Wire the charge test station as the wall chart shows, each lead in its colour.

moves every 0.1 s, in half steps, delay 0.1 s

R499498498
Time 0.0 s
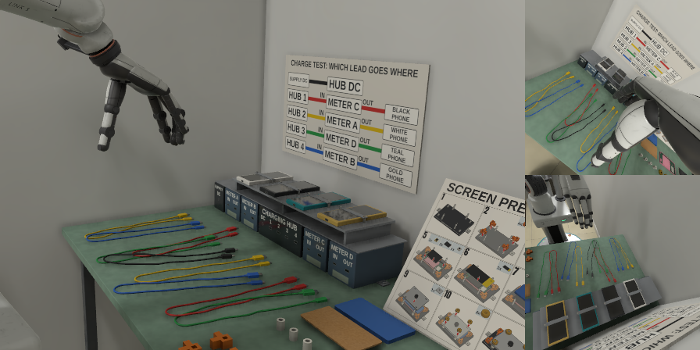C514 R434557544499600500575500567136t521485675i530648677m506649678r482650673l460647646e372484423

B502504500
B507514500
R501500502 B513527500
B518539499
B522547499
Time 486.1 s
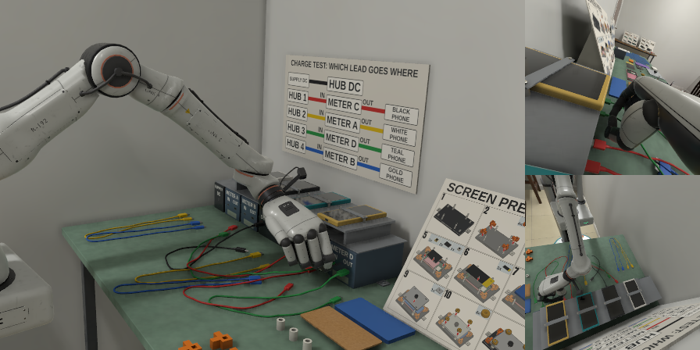C514 R538630534535594496540481410000t525558654i527574656m509564589r486561579l469560572e426518519

hold
hold
hold
hold
hold
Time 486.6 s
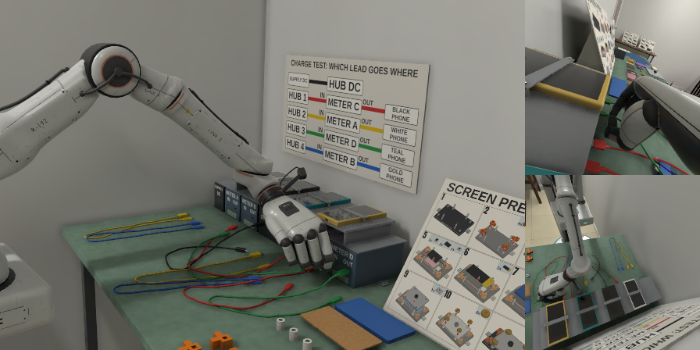C514 R538630534535594496540481410000t525558654i527574656m509564589r486561579l469560572e426518519

hold
hold
hold
hold
hold
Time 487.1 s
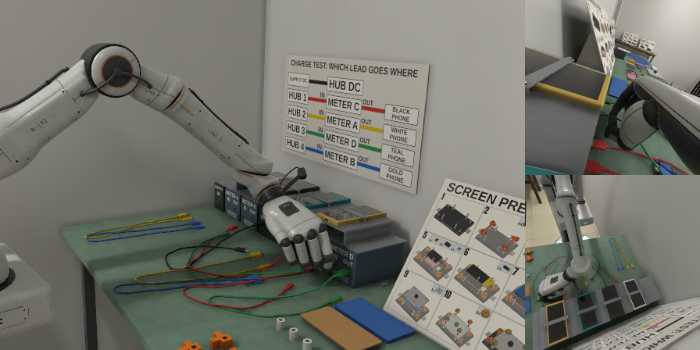C514 R538630534535594496540481410000t525558654i527574656m509564589r486561579l469560572e426518519

hold
hold
hold
hold
hold
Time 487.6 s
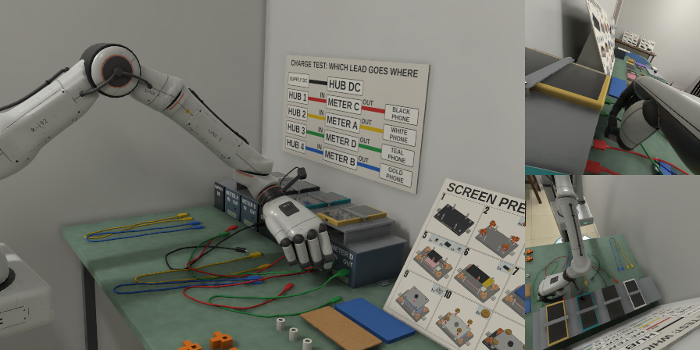C514 R538630534535594496540481410000t525558654i527574656m509564589r486561579l469560572e426518519

hold
hold
hold
hold
hold
hold
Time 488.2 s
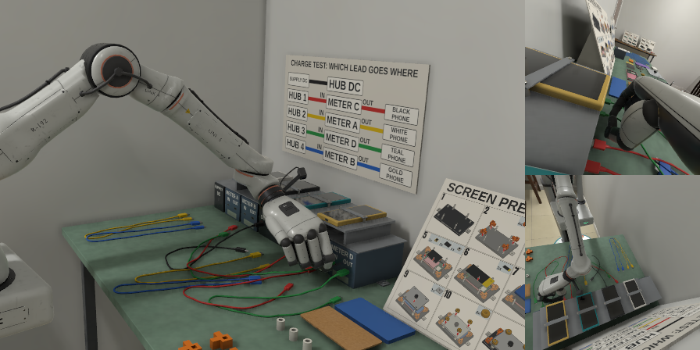C514 R538630534535594496540481410000t525558654i527574656m509564589r486561579l469560572e426518519

hold
hold
hold
hold
hold
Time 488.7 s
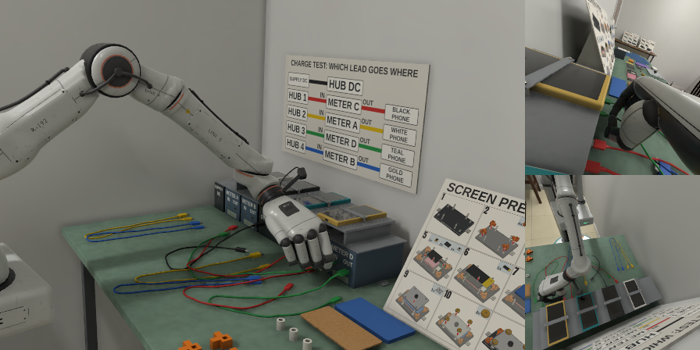C514 R538630534535594496540481410000t525558654i527574656m509564589r486561579l469560572e426518519

hold
hold
hold
hold
hold
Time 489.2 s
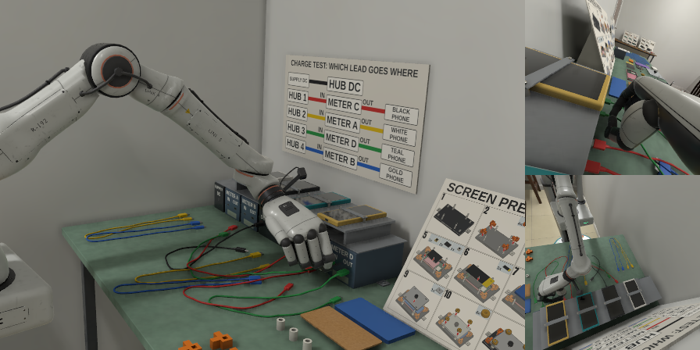C514 R538630534535594496540481410000t525558654i527574656m509564589r486561579l469560572e426518519

hold
hold
hold
hold
hold
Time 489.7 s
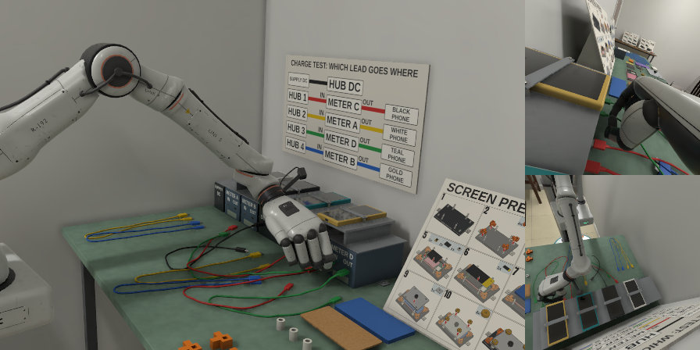C514 R538630534535594496540481410000t525558654i527574656m509564589r486561579l469560572e426518519

hold
hold
hold
hold
hold
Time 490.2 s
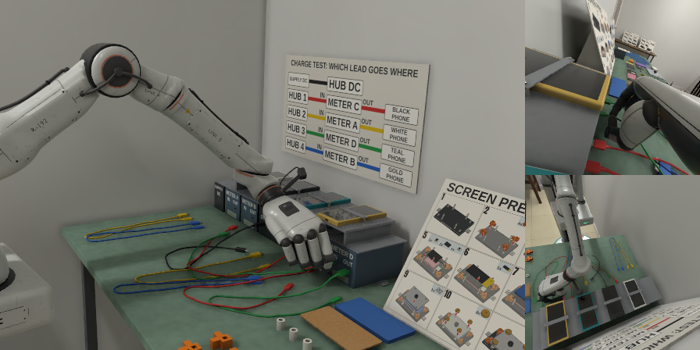C514 R538630534535594496540481410000t525558654i527574656m509564589r486561579l469560572e426518519

hold
hold
hold
hold
hold
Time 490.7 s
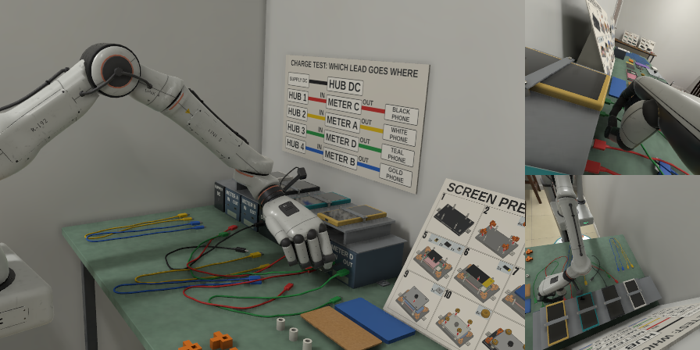C514 R538630534535594496540481410000t525558654i527574656m509564589r486561579l469560572e426518519

hold
hold
hold
R490498494
R487498491
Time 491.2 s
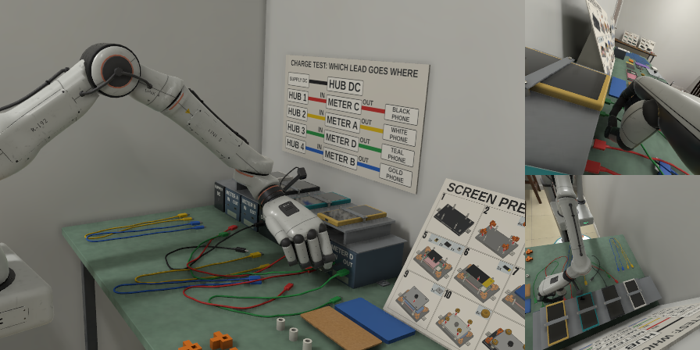C514 R538630534535594496540481410000t525558654i527574656m509564589r486561579l469560572e426518519

R485498490
R483498490
hold
hold
R487500491
